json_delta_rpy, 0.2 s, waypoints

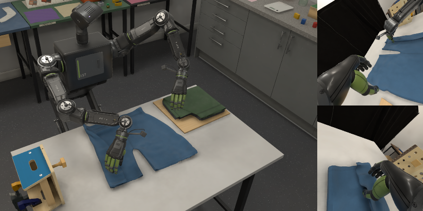R 644 -127 37, 12 -16 -98, 60 -77 20, 52, tips 14 13 124, 21 80 125, 4 80 125, -12 80 122, -27 82 110. L 540 272 195, 17 -17 -97, -69 69 -24, 62, tips 15 -8 125, 21 -85 125, 4 -85 125, -13 -86 121, -28 -88 109. Base. Camera 1663 -645 1315, -64 46 -62, 56 83 5

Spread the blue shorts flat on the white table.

{"right": {"position": {"x": 0.6, "y": -1.4, "z": -8.9}, "rotation": {"roll": -0.2, "pitch": -0.2, "yaw": 0.2}, "thumb": {"thumb_x": 0.1, "thumb_y": -0.3, "thumb_z": 0.0}, "middle": {"middle_x": 0.0, "middle_y": 0.1, "middle_z": 0.0}, "ring": {"ring_x": 0.0, "ring_y": 0.2, "ring_z": 0.0}, "little": {"little_x": 0.0, "little_y": 0.2, "little_z": 0.0}}, "left": {"position": {"x": -0.5, "y": -0.4, "z": 0.4}, "rotation": {"roll": 0.0, "pitch": -0.2, "yaw": 0.2}, "thumb": {"thumb_x": -0.1, "thumb_y": -0.6, "thumb_z": -0.6}, "index": {"index_x": 0.0, "index_y": 0.2, "index_z": 0.0}, "middle": {"middle_x": 0.0, "middle_y": 0.1, "middle_z": 0.0}, "ring": {"ring_x": 0.1, "ring_y": 0.2, "ring_z": 0.0}, "little": {"little_x": 0.2, "little_y": 0.7, "little_z": 0.0}}, "base": {"forward": -0.6, "left": -0.2, "turn_left": 0.0}}
